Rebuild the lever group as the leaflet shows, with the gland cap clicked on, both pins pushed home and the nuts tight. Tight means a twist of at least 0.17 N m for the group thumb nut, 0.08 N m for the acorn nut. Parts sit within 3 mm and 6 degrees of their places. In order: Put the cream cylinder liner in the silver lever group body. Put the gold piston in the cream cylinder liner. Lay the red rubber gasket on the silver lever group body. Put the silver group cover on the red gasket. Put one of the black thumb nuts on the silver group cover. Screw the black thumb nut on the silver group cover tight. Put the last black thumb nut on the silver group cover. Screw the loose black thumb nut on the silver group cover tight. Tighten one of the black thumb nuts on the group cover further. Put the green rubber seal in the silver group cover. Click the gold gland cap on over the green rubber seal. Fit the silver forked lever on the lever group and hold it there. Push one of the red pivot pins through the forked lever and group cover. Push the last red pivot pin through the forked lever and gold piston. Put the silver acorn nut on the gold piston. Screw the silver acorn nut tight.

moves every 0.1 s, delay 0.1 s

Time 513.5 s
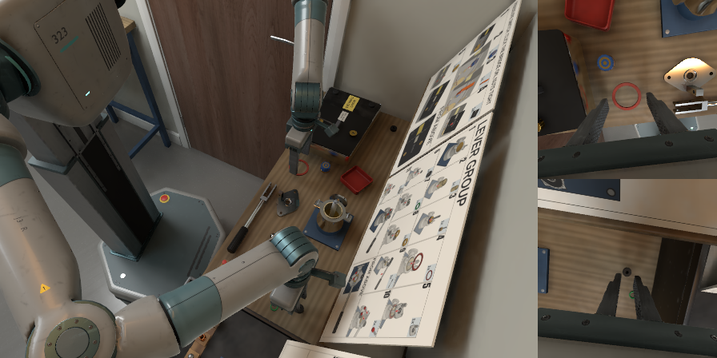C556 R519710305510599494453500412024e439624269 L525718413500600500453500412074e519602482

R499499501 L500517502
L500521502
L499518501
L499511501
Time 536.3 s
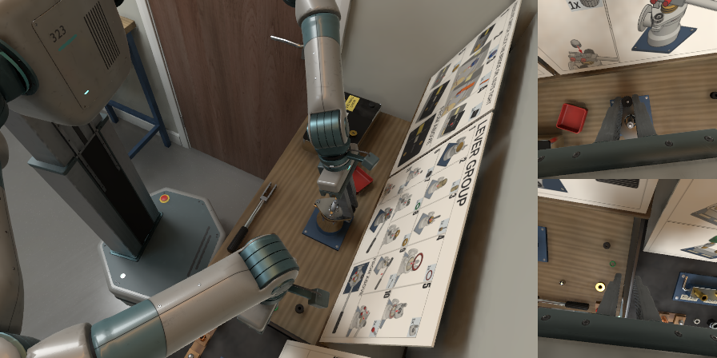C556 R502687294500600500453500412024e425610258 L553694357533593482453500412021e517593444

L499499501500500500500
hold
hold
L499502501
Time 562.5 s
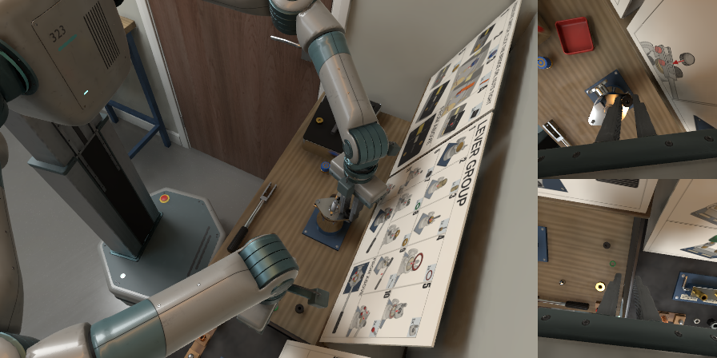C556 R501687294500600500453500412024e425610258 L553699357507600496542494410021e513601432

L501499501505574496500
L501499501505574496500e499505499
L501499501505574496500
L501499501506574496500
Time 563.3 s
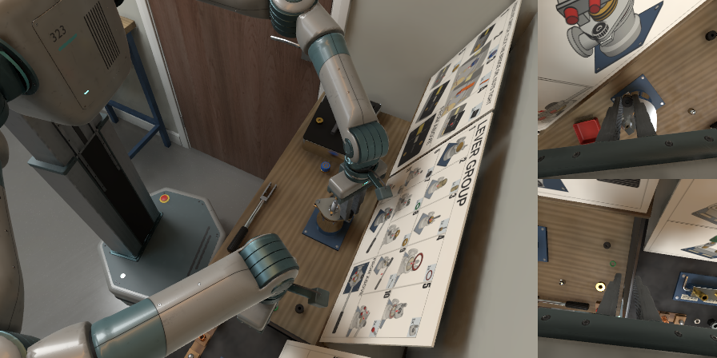C556 R502687294500600500453500412024e425611258 L553699357506600496406504465021e514604433

L500499500505574495500e498502498
L500499500505574495500
L500499500505574495500
L500499500505574495500e499504497
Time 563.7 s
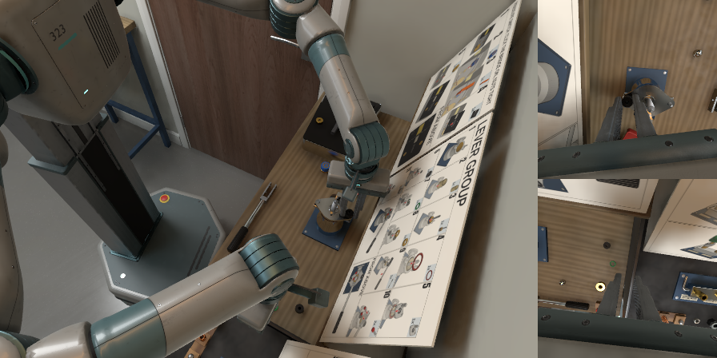C556 R502687294500600500453500412024e425610258 L553699357506600496407507536021e513604433

L500499500504574496500
L500499500504574496500e499501499
L500499500504574496500
L500499500505574496500
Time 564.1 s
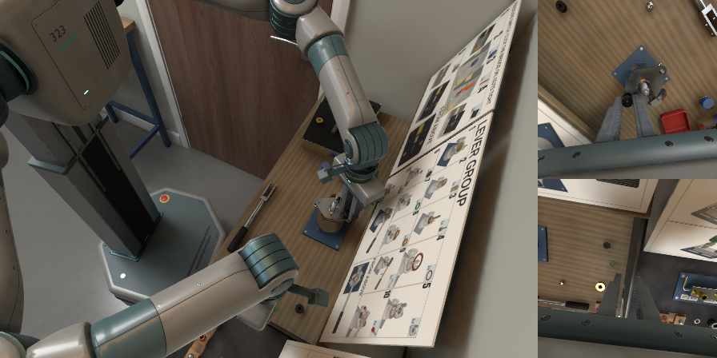C556 R502687294500600500453500412024e425610258 L553699357507600496464506593021e514605434

L499499500505574496500
L499499500505574497500e498503497
L499499501505574497500
L499498501505570497500
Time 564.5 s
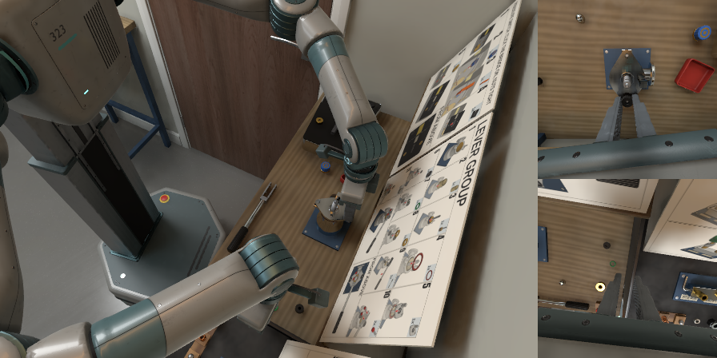C556 R502687294500600500453500412024e425610258 L553699357507600496544501590020e514606434

L500498501504551497500
hold
hold
hold
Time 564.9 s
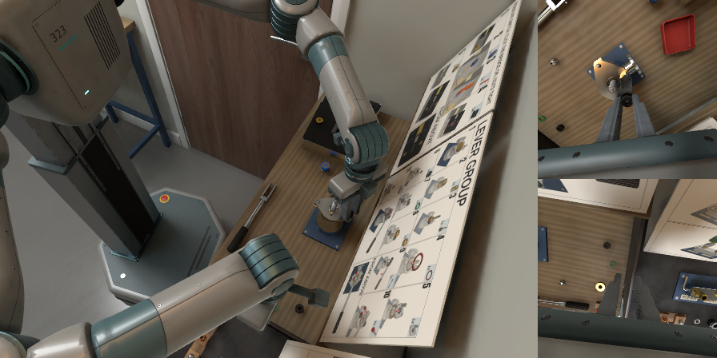C556 R502687294500600500453500412024e425610258 L553699357506600495584497554020e514606435

hold
hold
L500498501501500499515
L500498501501500499508
L499499501
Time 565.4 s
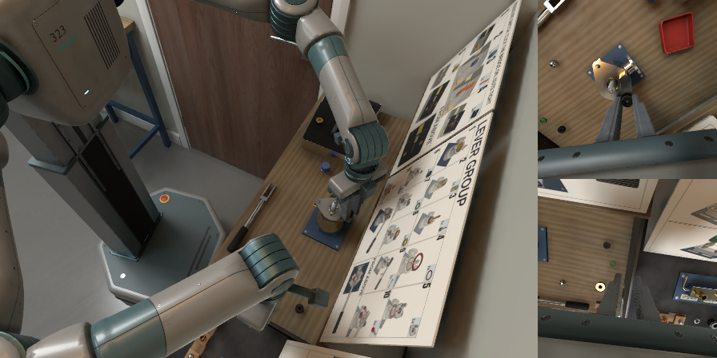C556 R502687294500600500453500412024e425610258 L554698357507600496585497553032e514606434

hold
L498499502499487500500
L498499502497465501500e499500496
L499499502495445502500
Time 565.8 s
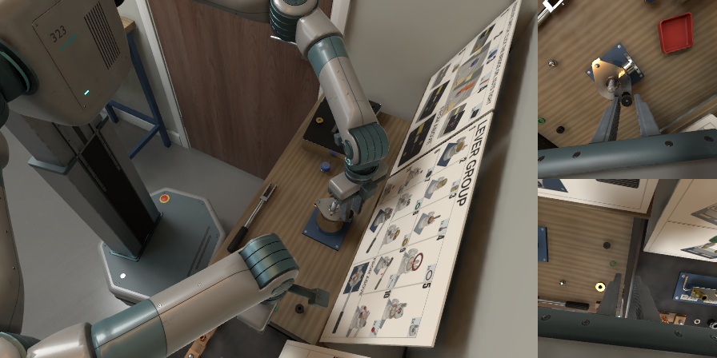C556 R502687294500600500453500412024e425610258 L554698357507600496584496555028e513606434

L499499501494433502500
L499499501494428503500e499500494
L499499501494427503500
L499499502495426503500
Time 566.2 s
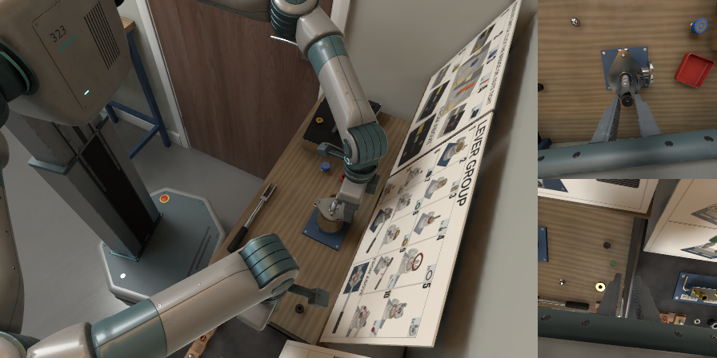C556 R502687294500600500453500412024e425611258 L553699357508600496532502595028e514606434

L499499501495426503500e497501494
L499499502495426503500
L499499501494426503500
L499499502494426503500e498499497
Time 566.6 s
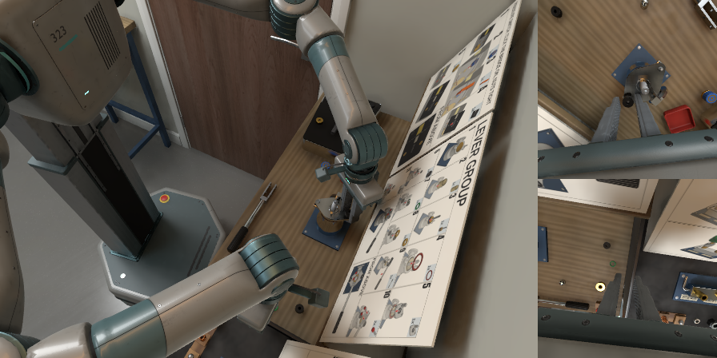C556 R502687294500600500453500412024e425611258 L554699357508600496452507587028e514605433

L499499502494427503500
L499498502494427503500
L499499501494427503500e498500495
L499499501494426503500
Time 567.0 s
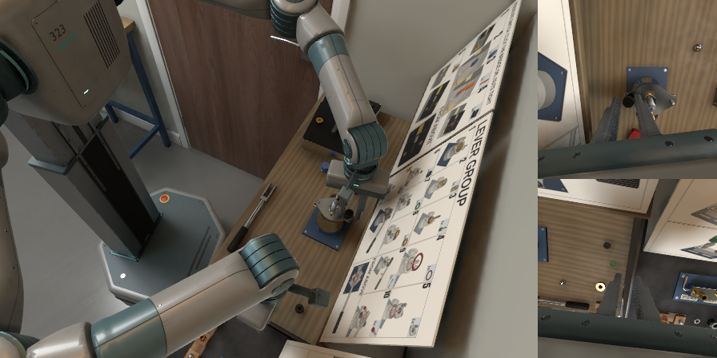C556 R502687294500600500453500412024e425610258 L554699357508600496403509524028e514604434

L499499501495426503500
L499499502495426503500e497501495
L498499502494426503500
L499499502494426503500e498498496
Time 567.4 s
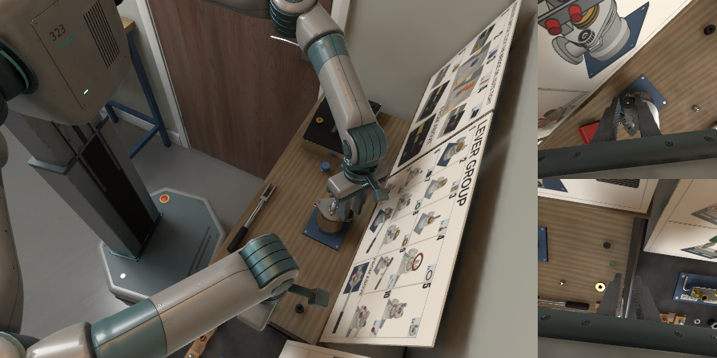C556 R502687294500600500453500412024e425610258 L554699357508600496423504436028e513603433

L499498502494427503500
L499498502494427503500
L499498501494427503500e498500494
L499499501494426503500
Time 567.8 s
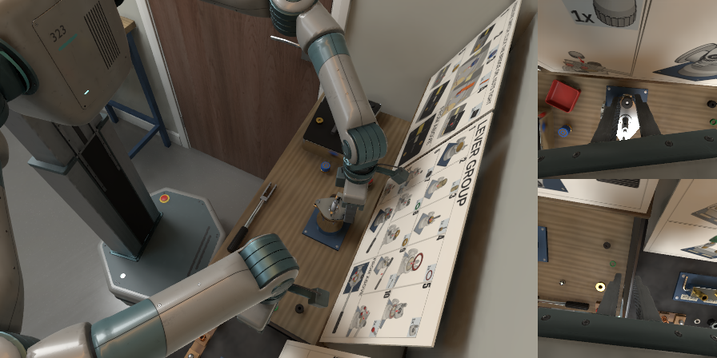C556 R502687294500600500453500412024e425610258 L554699357508600496484498401028e513602433

L499499501494426503500e497497493
L499499501494426503500
L499498502494426503500
L498499502494427503500e498499496
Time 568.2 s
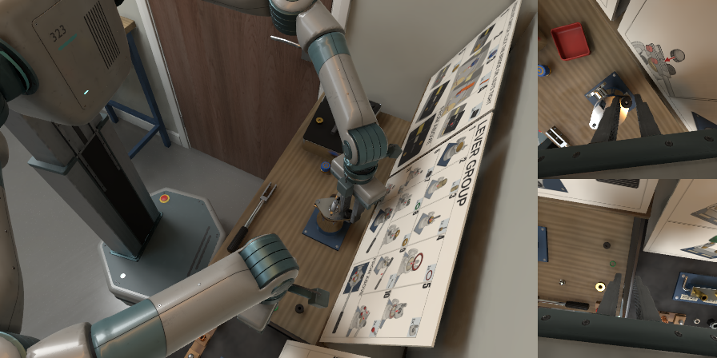C556 R502687294500600500453500412024e425610258 L554699357508600496562492422028e513601432

L499499502494427503500
L499499501495439502500
L499499501497460502500
hold
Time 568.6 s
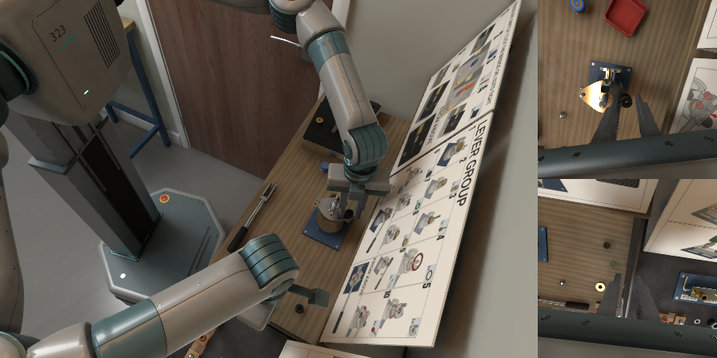C556 R502687294500600500453500412024e425610258 L554699357508600496599492491028e513600431

hold
hold
hold
L499498502500500499491
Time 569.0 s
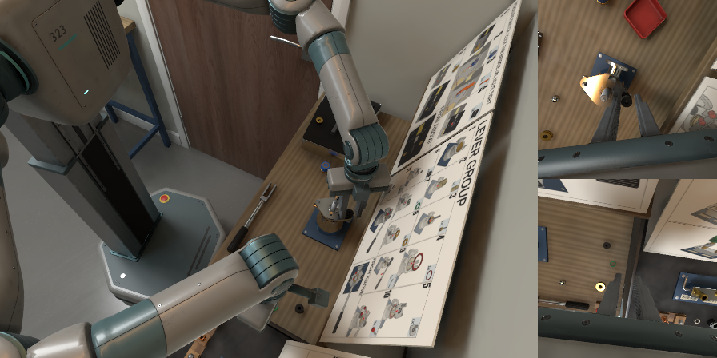C556 R502687294500600500453500412024e425610258 L554699357507600496599493508028e513600431

hold
L500498502500500499491
hold
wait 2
L500498502501523499500e499503497
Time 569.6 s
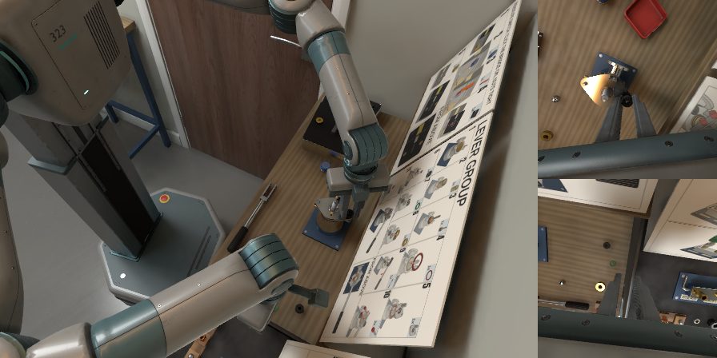C556 R502687294500600500453500412024e425610258 L553699357507600496599493508021e513600431

L500498502503546498500
L500498502504565497500
L500498502505572496500e499506498
L500498502505574495500
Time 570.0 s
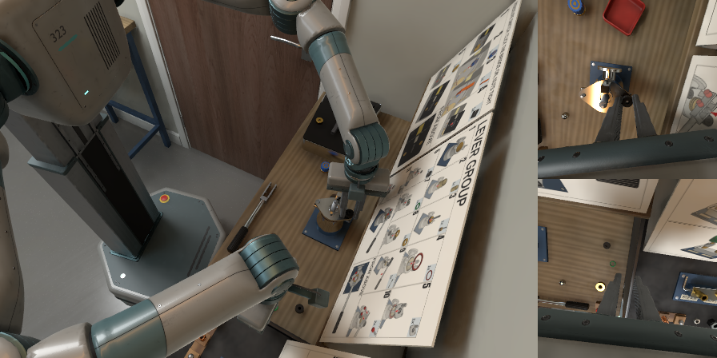C556 R502687294500600500453500412024e425611258 L553699357506600496595493470021e513600432

L501498502505574495500
L501498501505574495500e499506497
L501498501505574496500
L501498501505574496500e499505496
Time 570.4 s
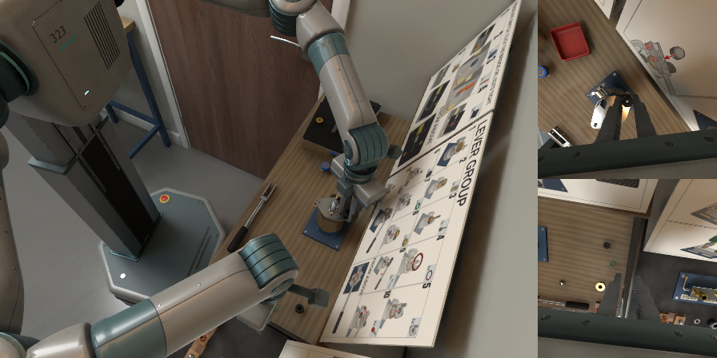C556 R502687294500600500453500412024e425611258 L553699357507600496543494410021e513602432

L501498501505574496500
L501498501505574496500
L501498501505574496500e499505498
L501498500505574496500
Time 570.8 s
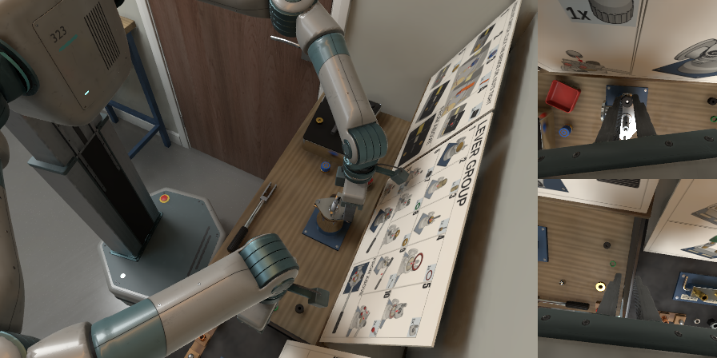C556 R502687294500600500453500412024e425611258 L553699357507600496463499407021e513603433

L501498500505575496500e498503496
L501498500506575496500
L501498500506575495500
L500499500505574495500e499504495
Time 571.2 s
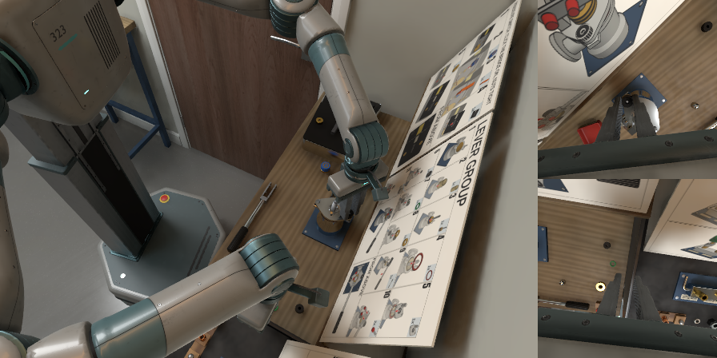C556 R502687294500600500453500412024e425610258 L553699357506600496403505475021e513604433

L500499500505574495500
L500499500504574495500
L500499500504574495500e499502499
L500499500504574496500
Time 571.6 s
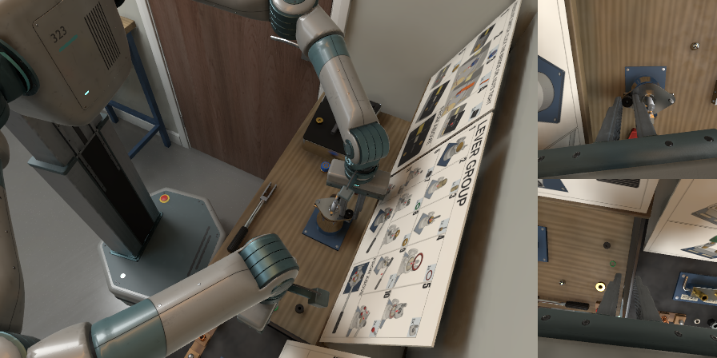C556 R502687294500600500453500412024e425611258 L553699357506600497411507545021e513605433

L500499500505575496500
L500499500505575496500
L500499500505575496500e499504497
L500499500504574497500
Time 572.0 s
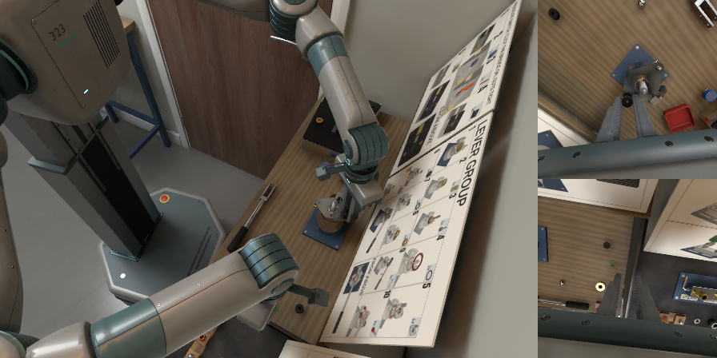C556 R501687294500600500453500412024e425610258 L553699357507600497473505596021e513605433

L500498500505574497500
L500498501505574497500e498503498
L500498501505571496500
L499499501503552497500
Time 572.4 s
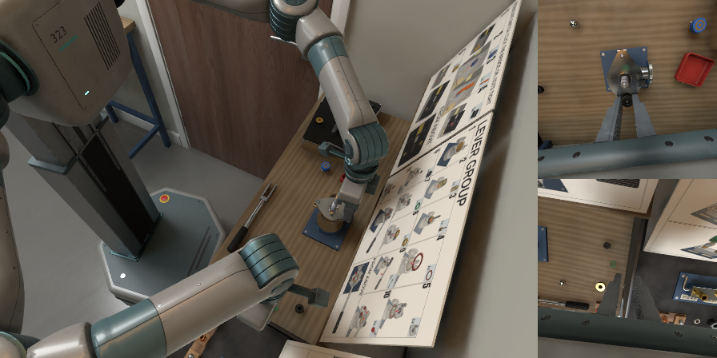C556 R502687294500600500453500412024e425611258 L553699357507600496553500585020e514606434

hold
L500499501
hold
L500499501501501499500
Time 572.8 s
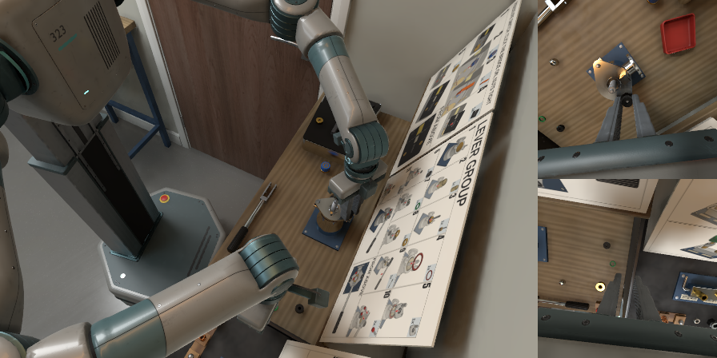C556 R502687294500600500453500412024e425610258 L553699357506600495584497554020e514606435

hold
hold
L500499501500500499515
L500499501500500499508
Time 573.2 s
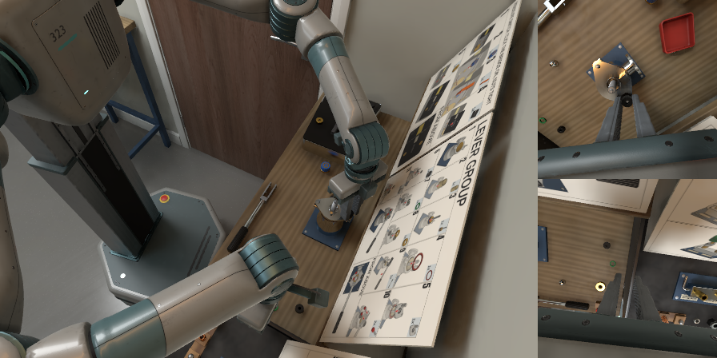C556 R502687294500600500453500412024e425610258 L553699357506600496585497553020e514607434

hold
hold
L498498501499490500500
L498499502498471501500e498498496
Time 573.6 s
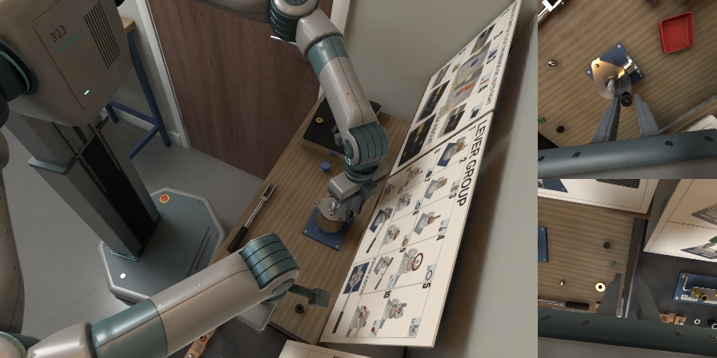C556 R502687294500600500453500412024e425610258 L554699357507600496585496553028e514606434

L498499502497453502500
L499499502496442502500
L499499501495438502500
L499499501495437502500e498501497
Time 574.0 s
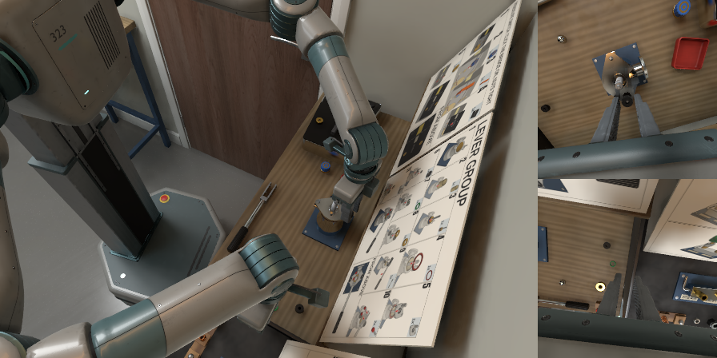C556 R502687294500600500453500412024e425610258 L553699357507600496556499583028e514605434

L499499502495436502500
L499499502495436503500
L499499501496447502500
L499499501497466502500e498500496
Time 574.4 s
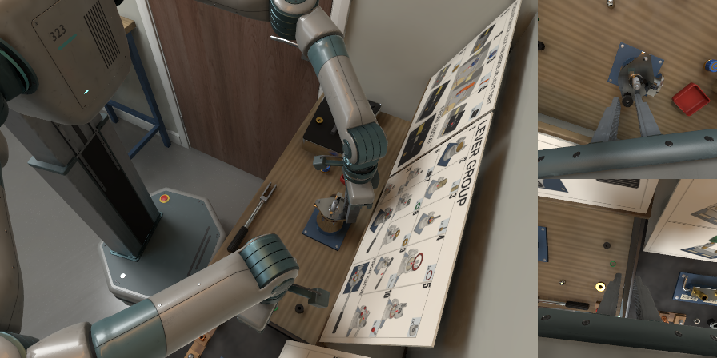C556 R502687294500600500453500412024e425610258 L553699357508600496489505599028e514605434

hold
L499498502500495500500
hold
hold
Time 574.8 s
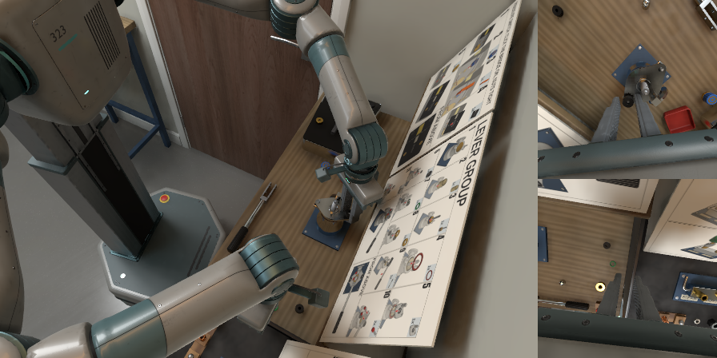C556 R502687294500600500453500412024e425610258 L553699357507600496460507591028e514605434

L499499502500500500491
hold
L500499500499500500491
hold
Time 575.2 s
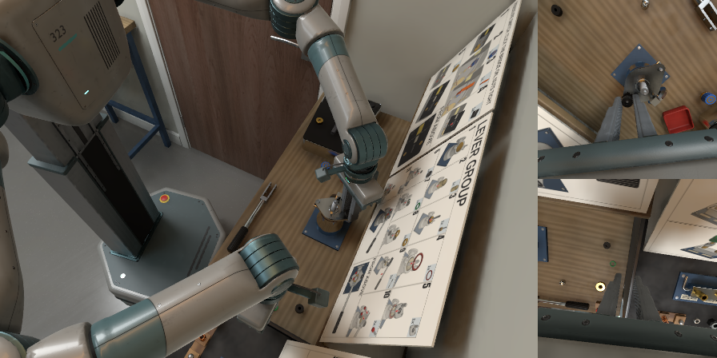C556 R502687294500600500453500412024e425610258 L553699357507600496460506591021e514604434

hold
hold
L500499500501520499500
L500499500502540498500
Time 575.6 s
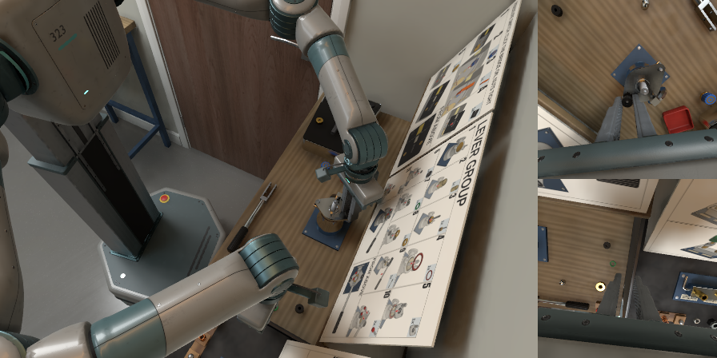C556 R502687294500600500453500412024e425610258 L553699357507600496460506592021e513605433

L500499500503556497500
L500499501504562497500e499505497
L500499501504563497500
L500499501505564497500
